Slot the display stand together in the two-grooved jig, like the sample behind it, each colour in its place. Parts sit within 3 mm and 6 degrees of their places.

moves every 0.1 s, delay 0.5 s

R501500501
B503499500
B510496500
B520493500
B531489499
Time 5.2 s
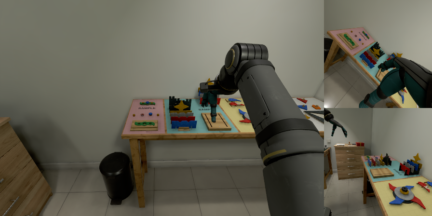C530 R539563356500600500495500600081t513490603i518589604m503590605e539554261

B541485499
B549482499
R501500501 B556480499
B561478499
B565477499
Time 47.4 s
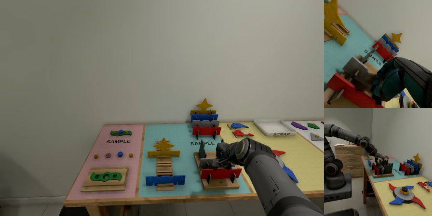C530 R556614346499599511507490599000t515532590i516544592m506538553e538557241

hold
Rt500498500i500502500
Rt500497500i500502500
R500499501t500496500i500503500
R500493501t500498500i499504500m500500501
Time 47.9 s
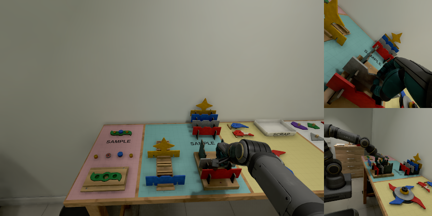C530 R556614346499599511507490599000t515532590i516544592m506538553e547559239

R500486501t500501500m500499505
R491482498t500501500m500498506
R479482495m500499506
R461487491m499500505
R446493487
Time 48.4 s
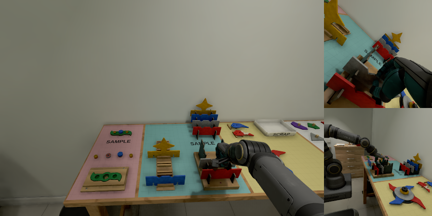C530 R556615346499599510507490599001t515529590i516547592m506538553e548559239

R435500485499499499500e492506485
R429505483m500500501
R428509483
R429512483499499500500e493501497
R432515484e496498502
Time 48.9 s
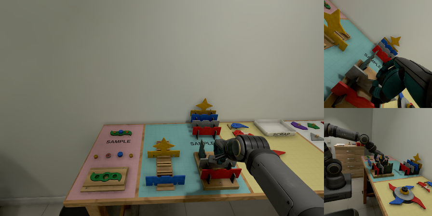C530 R551609345499599511507490599002t515529590i515550592m505536560e547559236

R437517485e496497506
R451517488
R466515491
R481511495
hold
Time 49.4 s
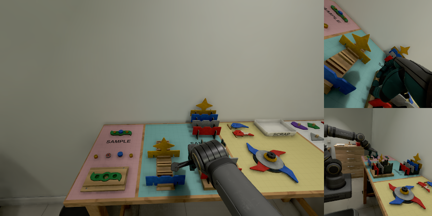C530 R524610339500600510507490599002t515529590i515550592m505536562e543561232

hold
hold
hold
R500502501
R500506502
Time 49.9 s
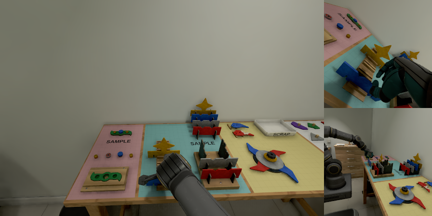C530 R506616334500600509506491599002t515529590i515550592m505536562e541560233

R500514502
R500520501
R501518501
hold
hold
hold
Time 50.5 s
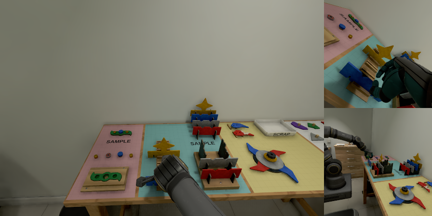C530 R505617334500600509506491599002t515529590i515550592m505536562e541560234

hold
hold
R500500501t500505500i500494500
R500501501
Ri501494499
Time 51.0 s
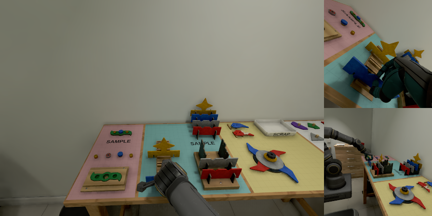C530 R505623334500600509506491599002t515529590i515550592m505536562e540560235

Rt500499500i500499499
Rt501504497i502494496m500500499
R501499501t502511493i503488492m500500497
R501493501t502515490i503485489
R502483501m500500497
R506468503t503516490m500500497
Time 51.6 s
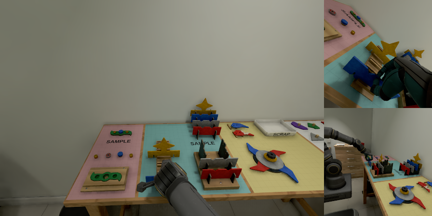C530 R505623334500600509506491599000t515532591i516546592m505536562e539560235

R513455506
R526450511m500500497
R538451517
R550458521
R557466525m500500498
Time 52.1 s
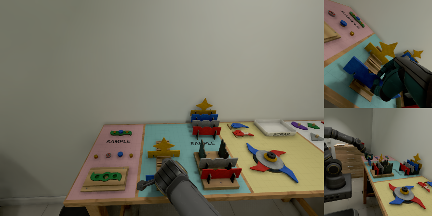C530 R505621334500600509506491599000t514532590i516545592m505536558e540560235

R562473526
R564479527
R566485528i503485490m500501499
R566491528
R563497527
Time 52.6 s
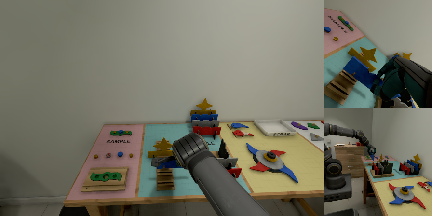C530 R517603339499600509506491599000t514532590i516545592m505536555e543560234

R556502524
R542506518
R528509512
R515507507
R507505503
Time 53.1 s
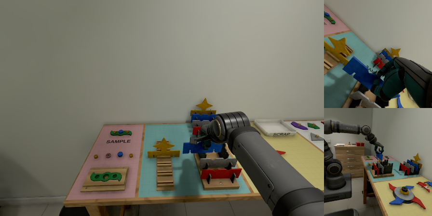C530 R541596350499600509506491599000t514532590i516545592m505537553e546558240

hold
hold
hold
hold
hold
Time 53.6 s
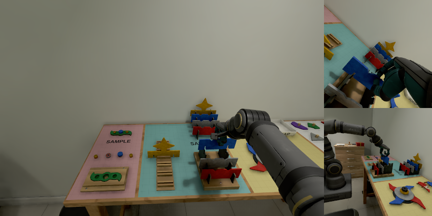C530 R555598355499600509506491599000t514532590i516545592m505537553e547556247

hold
R500500501
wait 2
R500503501500501500500
R500508500
R500514500501502501500
R501518500
R501520501
R501520501500500500500
R500518501
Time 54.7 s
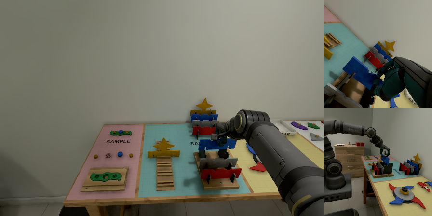C530 R555599355500600509506491599000t514532590i516545592m505537553e547556247

R500517501
R500514501
R500513500
hold
hold
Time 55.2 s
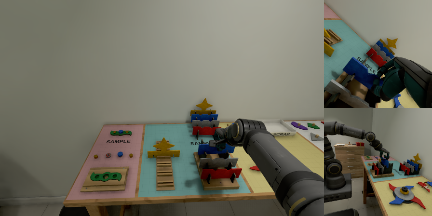C530 R555605355499599510508490599000t514532590i516545592m505537553e546556247

hold
hold
R500501501
hold
Rt503513492i502489492
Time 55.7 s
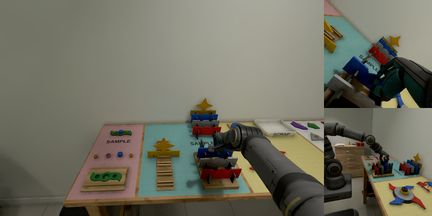C530 R555610355499599510508490599000t514532590i516545592m505537553e546556248

Rt501504498i501496498
R500500501t500499500i500501500
Rt500498500
R500500501t500497500i500502500
Rt500497500i500503500
R500499501t500497500i499503500
R500492501t500499500i499503500m500499503
R499485501m500499506
R490480503m500499506
R477479506m500500505
R459480510m500500502
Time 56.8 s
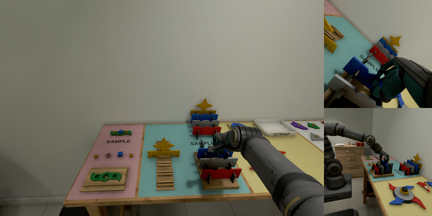C530 R555610355499599510508490599001t514529590i516548592m505537553e546556248

R445483514m500500502
R435487516499499500500m500500502
R431490517
R429493517
R429496517
